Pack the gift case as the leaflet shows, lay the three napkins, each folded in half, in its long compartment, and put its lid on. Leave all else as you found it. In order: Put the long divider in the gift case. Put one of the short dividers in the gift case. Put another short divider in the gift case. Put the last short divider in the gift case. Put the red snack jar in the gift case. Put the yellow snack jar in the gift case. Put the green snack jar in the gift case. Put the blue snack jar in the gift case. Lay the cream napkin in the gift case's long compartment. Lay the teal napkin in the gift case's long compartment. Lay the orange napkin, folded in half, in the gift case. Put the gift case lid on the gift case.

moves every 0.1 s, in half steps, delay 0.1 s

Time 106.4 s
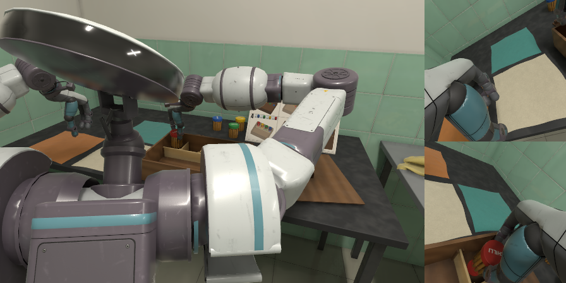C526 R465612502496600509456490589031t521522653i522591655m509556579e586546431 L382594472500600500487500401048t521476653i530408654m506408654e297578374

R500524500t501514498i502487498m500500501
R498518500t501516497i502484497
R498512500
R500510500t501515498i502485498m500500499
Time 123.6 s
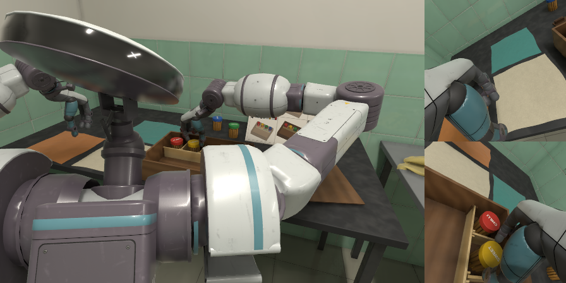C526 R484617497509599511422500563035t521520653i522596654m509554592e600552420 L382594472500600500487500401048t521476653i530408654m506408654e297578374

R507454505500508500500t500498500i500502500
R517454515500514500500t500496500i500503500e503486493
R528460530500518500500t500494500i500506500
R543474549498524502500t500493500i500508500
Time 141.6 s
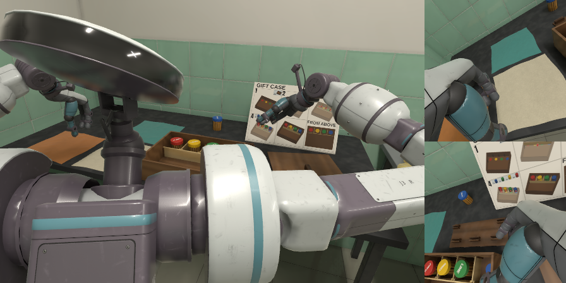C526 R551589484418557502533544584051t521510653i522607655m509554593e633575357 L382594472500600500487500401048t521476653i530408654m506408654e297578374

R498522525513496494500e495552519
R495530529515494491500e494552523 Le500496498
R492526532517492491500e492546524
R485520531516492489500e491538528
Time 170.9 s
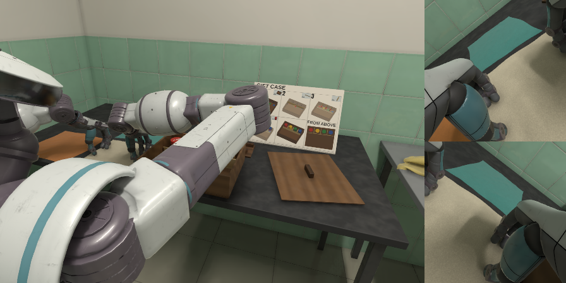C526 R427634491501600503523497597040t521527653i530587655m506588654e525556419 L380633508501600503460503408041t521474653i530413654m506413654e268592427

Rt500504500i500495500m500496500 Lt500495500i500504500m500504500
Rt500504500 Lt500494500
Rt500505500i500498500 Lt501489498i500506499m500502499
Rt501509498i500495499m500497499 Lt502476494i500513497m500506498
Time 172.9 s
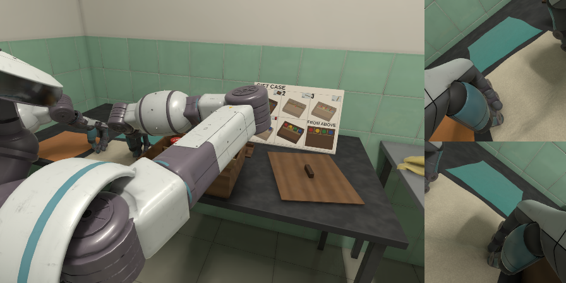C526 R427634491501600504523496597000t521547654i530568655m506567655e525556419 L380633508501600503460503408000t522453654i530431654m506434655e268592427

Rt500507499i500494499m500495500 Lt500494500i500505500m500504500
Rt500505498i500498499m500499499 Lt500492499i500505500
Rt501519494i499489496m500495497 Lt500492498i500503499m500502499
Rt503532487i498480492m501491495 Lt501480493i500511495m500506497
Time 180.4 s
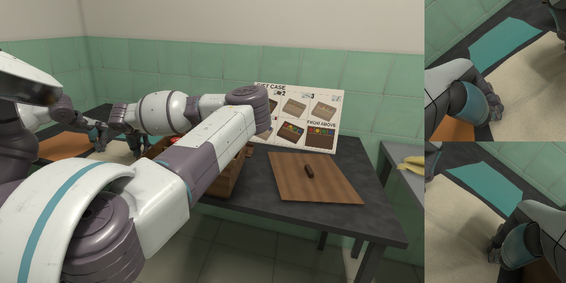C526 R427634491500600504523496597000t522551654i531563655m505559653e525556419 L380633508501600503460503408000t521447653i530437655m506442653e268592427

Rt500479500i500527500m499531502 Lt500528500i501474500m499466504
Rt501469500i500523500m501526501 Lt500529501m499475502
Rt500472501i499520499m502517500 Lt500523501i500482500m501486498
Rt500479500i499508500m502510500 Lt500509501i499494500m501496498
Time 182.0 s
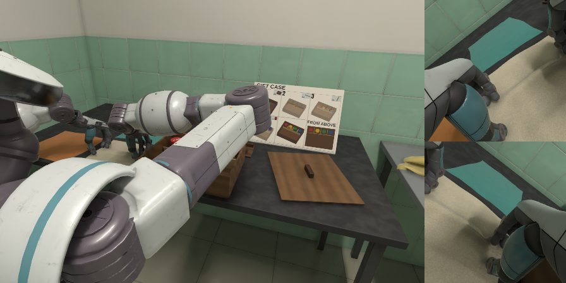C526 R427634491501600504523496597038t522531652i529588654m506591654e525556419 L380632508501600503460503408048t521476653i530408655m506408655e268592427

hold
hold
R498488500495500495500e489480504 L502488500501500506500
R498476502490500492500e477470508 L504478499502500510500
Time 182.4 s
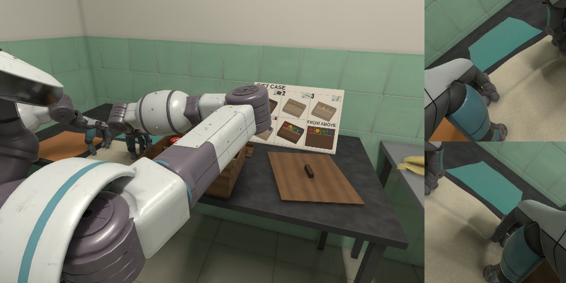C526 R427634491501600504523496597048t521524653i529592655m506592654e525556419 L380633508501600503460503408048t521476653i530408655m506408655e268592427

R499470506493500493500e481470506 L506474501501500508500
R502476510t500499500i500501500m500501500e492486501 L505478503t500501500i500499500m500499500
R503486508t500495500i500505500m500505500 L502488502t500505500i500495500m500495500
Rt500492500i500508500m500508500 Lt500508500i500492500m500492500
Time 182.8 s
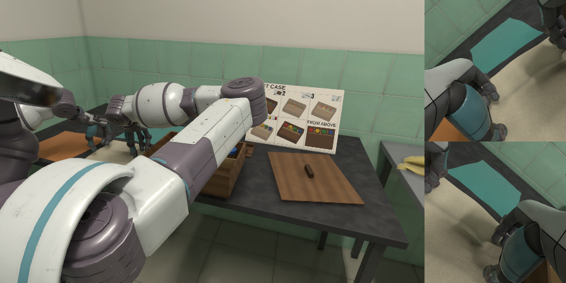C526 R427629492505600499523499597048t521524653i529592655m506593654e523551420 L381628508496600504460502408048t521476653i530408655m506408655e270591430

Rt500490500i500510500m500510500 Lt501510501i500490500m500490500
R500502500t500489500i500511500m500510500 Lt501511500i500489500m500489500
Rt500491500m500508500 Lt500509500m500492500
hold
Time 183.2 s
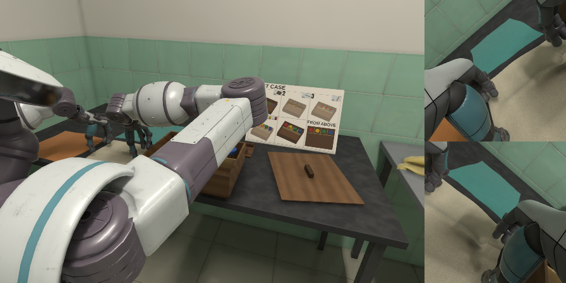C526 R428628493505600499523499597071t521513653i530604655m506604654e523551420 L381628508496600504460502408071t522487654i530396655m505396655e270591430

Lt500502500
hold
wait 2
R500506500 L500506500
R500510500 L500510500
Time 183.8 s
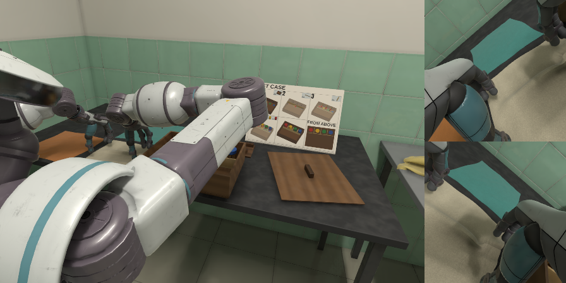C526 R428628493505600500523499597080t521508653i530608655m506608654e523551420 L381628508496600504460502408080t521492653i530393655m505392655e270591430

R500518500 L500516500
R500520500 L500520500
R500518500 L500518500
R500512500 L500512500502500500500
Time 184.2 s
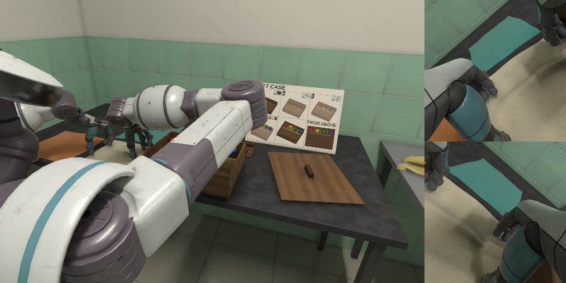C526 R428632493505600499523499597080t521508653i530608655m506608654e523553420 L381631508496600504460502408080t521492653i530392655m505392655e270592430

R500510500 L500508500
R500510500 L500508500
R500508500 L500508500
R500506500 L500506500
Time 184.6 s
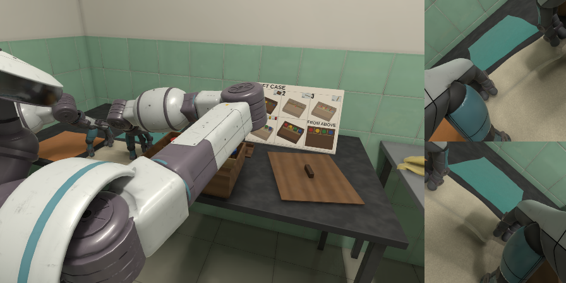C526 R428634493505600499523499597080t521508653i530608655m506608654e523555421 L381633508496600505460503408080t521492653i530392655m505392655e270593429

L500504500
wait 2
Rt501503500 Lt500498500i500502500m500502500
Rt501509500i500496500m500498500 Lt500493500i500503500
Rt501515500i500492500m500496500 Lt501484500i500509500m500505500
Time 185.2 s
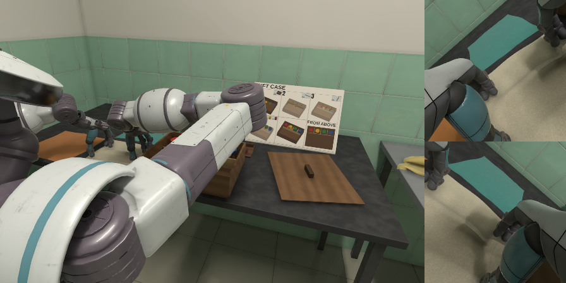C526 R428635493505600500523499597078t521509653i530607655m506608654e523555421 L381633508496600504460502408079t521492653i530393655m505393655e270593429

Rt501517499i500489500m500494500 Lt501474498i499514499m500508499
Rt501520498i500486499m500491499 Lt502473497i499514498m500509498
Rt500512498i500491499m500491499 Lt500507500i500495500m500499500
Rt500505500i500495500m500492500 Lt499520501i501489501
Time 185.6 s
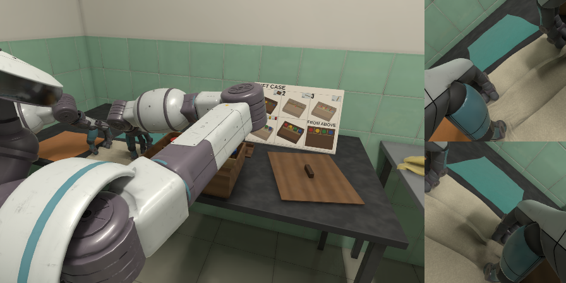C526 R428635493505600499523499597045t523531652i529593654m506600654e523555421 L381633508496600504460502408043t522468652i529408654m506402653e270593429

Rt499499500i500498500m500494500 Lt499525501
Rt499498501 Lt500518500i500497500
Rt499498501m500497501 Lt500512500
Rt500497501i500501501m500499501 Lt500499500
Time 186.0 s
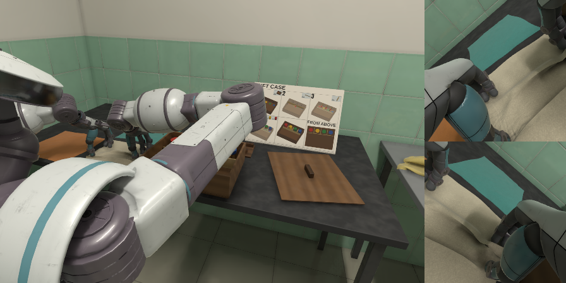C526 R428635493505600499523499597040t522531652i529590654m506592654e523555421 L381633508496600505460503408075t521492653i530397655m505397654e270593429

Rt500492501i500505501m500504501 Lt501486500i500505500m500503500
Rt500487500i500509500m500508500 Lt501472498i500513499m500507499
Rt500487500i500509500m500508500 Lt503460494i500521497m501511498
Rt500491500 Lt500503500i500497500m500499500
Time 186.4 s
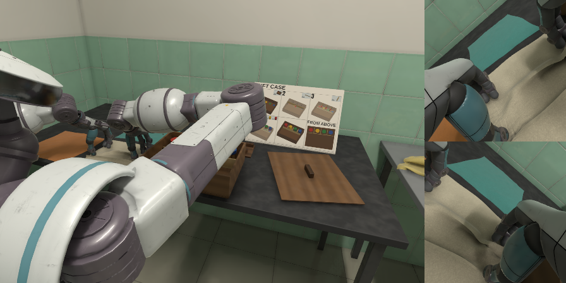C526 R428634493505600500523499597056t521521653i529597655m506597655e523555421 L381633508496600504460502408051t522475652i530406654m506402654e270593429

Lt499518502m500495501
R500500500 Lt498523502i500487501
Lt499515501i500496500
Lt500511500
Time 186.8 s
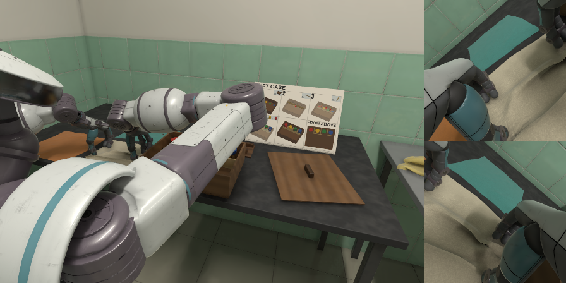C526 R428634493505600499523499597065t521515653i529600655m506600655e523555421 L381633508496600505460503408062t521482653i530400654m506399654e270593429

hold
Lt500507500
hold
Rt500503500 Lt500500501i500501500
Rt500508500i500497500m500498500 Lt501490500i500506500m500503500
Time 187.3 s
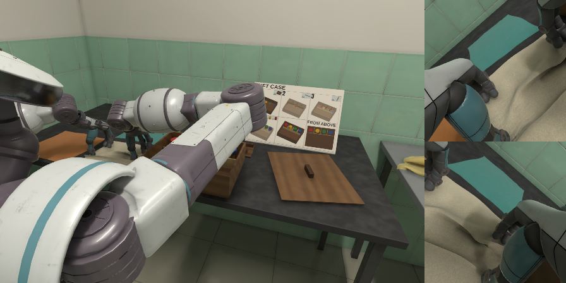C526 R428635493505600499523499597065t521515653i529600655m506600655e523555421 L381633508496600505460503408068t521487653i530399654m506399654e270593429

Rt501513499i500493499m500496499 Lt501477498i500514499m500507499
Rt501515498i500491499m500495499 Lt503464494i500521497m500511498
Rt500495500i500501500m499500500 Lt500503500i500496500m500499500
Rm500502501 Lt499517502m500495501
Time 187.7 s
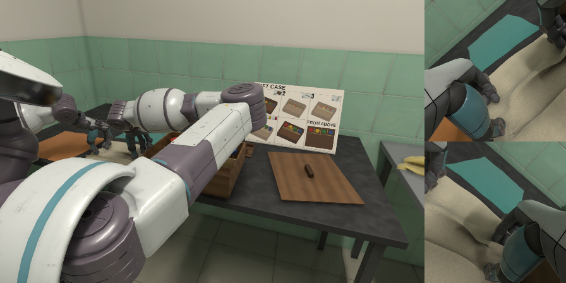C526 R428635493505600499523499597045t522529652i529593654m506596654e523555421 L381633508496600504460503408029t523461650i530417653m506408653e270593429

Lt498524503
Rt500494501 Lt499517501
Rt500498500 Lt500513500
L500500500t500510500
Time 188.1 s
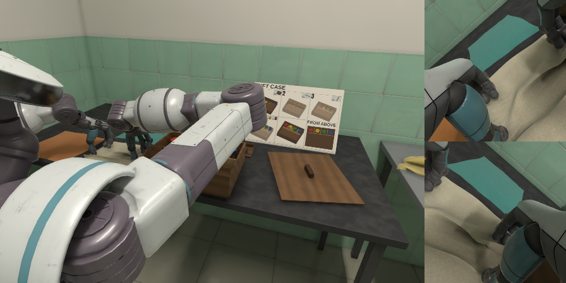C526 R428634493505600500523499597060t521518653i529598655m506599655e523555421 L381633508496600505460503408060t521482653i530403654m506402654e270593429

L500500500
hold
Lt500495500
Lt500493500
R500500500t500499500i500501500m500501500 Lt500496500i500496500m500497500
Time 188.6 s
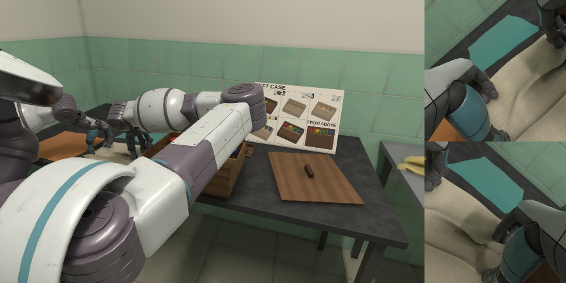C526 R428634493505600499523499597060t521517653i529598655m506599655e523555421 L381633508496600505460503408067t521489653i530403654m506402654e270593429

R500494500 L500496500
R500488500 L500488500
R500480500 L500480500
R500476500t500499500i500502500m500501500 L500474500t500501500i500499500m500498500
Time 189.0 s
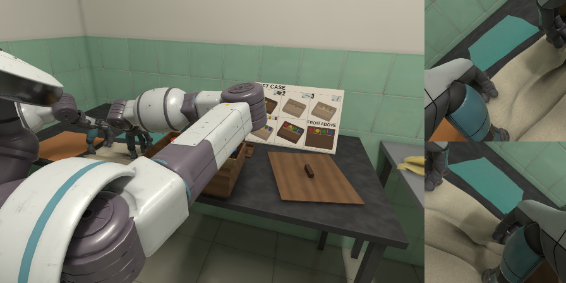C526 R428633493505600499523499597062t521517653i530598655m506599655e523555421 L381632508496600505460503408066t521485653i530399654m506399654e270593429

R500476500502500500500t500495500i500505500m500505500 L500476500t500505500i500495500m500495500
R500480498t500492500i500508500m500508500 L500480498502500500500t500508500i500492500m500492500
R500486498504500497500t500490500i500510500m500510500 L499486494t500511500i500490500m500490500
R498492498506500497500t500489500i500511500m500510500 L497492492504500497500t500511500i500489500m500489500
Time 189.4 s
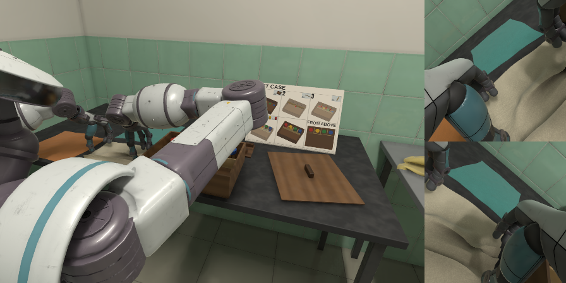C526 R428629493505600500523498597071t521512653i530604655m506604655e523553420 L381627508497600505460503408076t521490653i530394654m506394654e270592430

R498494498506500499500t500489500i500511500m500511500 L497494492506500497500t500511500i500489500m500489500
R498496498506500499500t500489500i500511500m500511500e502492498 L496496491506500497500t500511500i500490500m500489500
R500494498506500499500t500489500i500509500m500511500e500490498 L500494490t501511499i500491500m500490500
R498496498506500499500t500489499i500506500m500510499 L498496490504500499500t501510498i500491499m500490500
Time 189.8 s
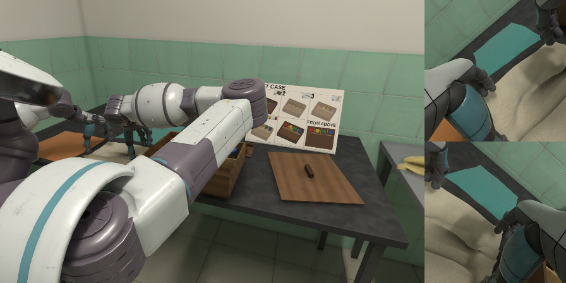C526 R427627493506600504523494597100t521498653i530618655m506618655e523552420 L381626507498600508460507409105t521504653i530379654m506380654e268591428

R498496498506500499500t501492499i500506500m500509500 L499496492506500499500
R498496498i500506499 L497496492506500497500
R499494496506500497500 L496496491504500497500t500501500
R500494498506500499500 L496496491504502497500
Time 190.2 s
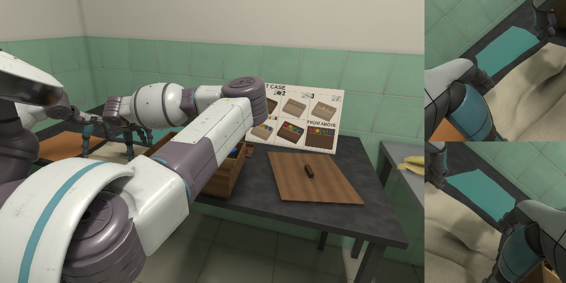C526 R427626492507599508523491597119t522487652i530628654m506630655e523551420 L380625505499599512460511409119t522514652i530371653m505370654e266591426

R498494498506500499500 L498496490506502497500
R498496498506500499500 L499496492506500499500
R497496496506498497500 L497496492504500499500
R500496498506498499500 L499494492504500497500
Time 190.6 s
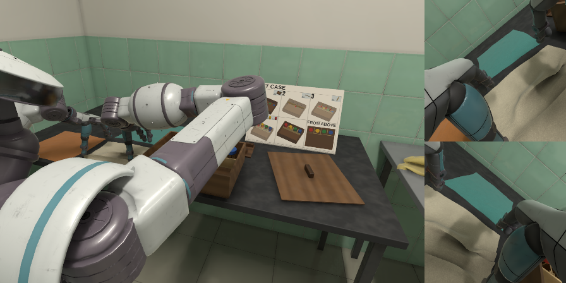C526 R427625492508599512523486596119t522486652i530630654m506630655e523550420 L380624503501599515460515410119t522514652i530371653m505370654e264591423

R500494498504500499500 L499496492504500497500
L499496494
R498498500502500500500 L498498498502500500500
hold
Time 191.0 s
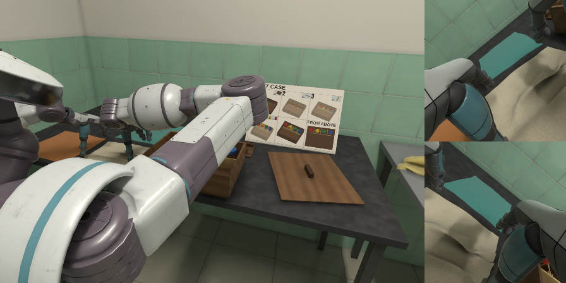C526 R427624492509598515522483596119t522486652i530630654m506630655e523550420 L380623502502598518460517410119t522514652i530371653m505370654e263590421

hold
hold
R500506498 L502506500
R500512500 L502512502
R500520500e496504503 L503520504
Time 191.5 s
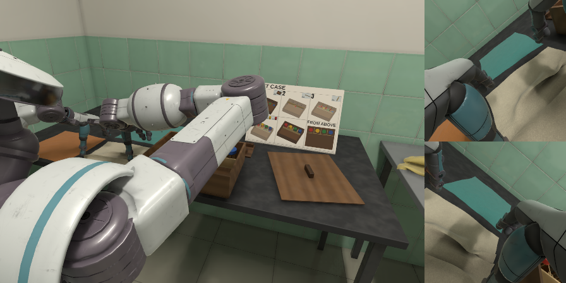C526 R427624492509598516522482596119t522486652i530630654m506630655e523550420 L380623502502598518460518410119t522514652i530371653m505370654e262590421

R498524502 L501524506
R498524500 L501524504
R498526500 L502524502
R500518502 L503516504
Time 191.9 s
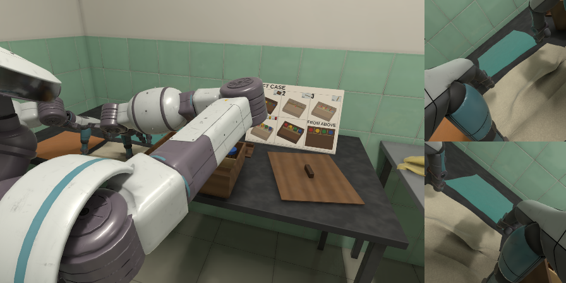C526 R426629492509598516522483596119t522486652i530630654m506630655e522552420 L380628503502598518460517410119t522514652i530371653m505370654e263591421

R500514500 L500512502
R500508498 L500510500
R500504498 L500506498
R500502500
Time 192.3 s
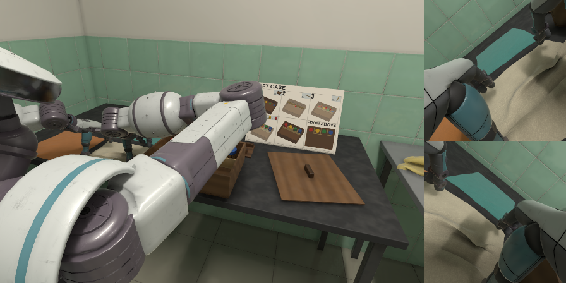C526 R426632492509598516522483596119t522486652i530630654m506630655e522554421 L380630503502598518460517410119t522514652i530371653m505370654e263592421

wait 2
Rt499499500 L500502500
R500502498 L500502498
R497502492 L497502494
R496502489 L496502491
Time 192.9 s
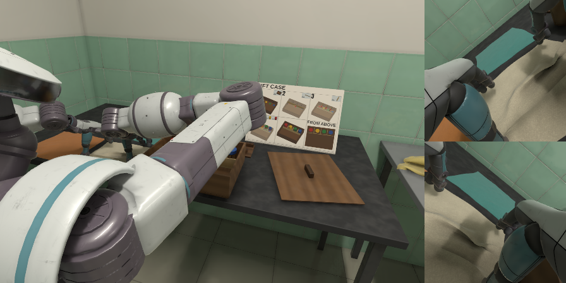C526 R426632492509598516522483596119t521486652i530630654m506630655e522554421 L380631503502598518460517410119t521514652i530371653m505370654e263592421

R496502487 L496502487
R495502485 L495502485
R495502485 L493502485
R493502485t501497499 L493502485
